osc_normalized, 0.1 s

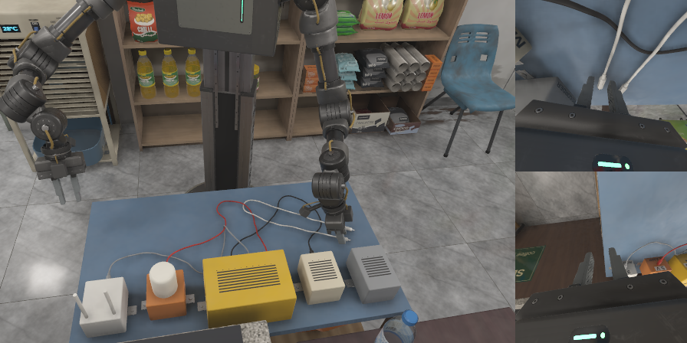R 557 -316 139, 34 16 -93, -43 91 0, 28. L 464 448 21, 4 37 -93, -99 10 0, 25. Base. Camera 1202 229 937, -73 -5 -69, -12 99 6

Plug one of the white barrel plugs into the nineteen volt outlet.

[0.000, 0.000, 0.000, 0.000, 0.000, 0.000, 0.48, 0.000, 0.001, -0.005, 0.002, 0.003, -0.010, 0.59, 0.000, 0.000, 0.000]
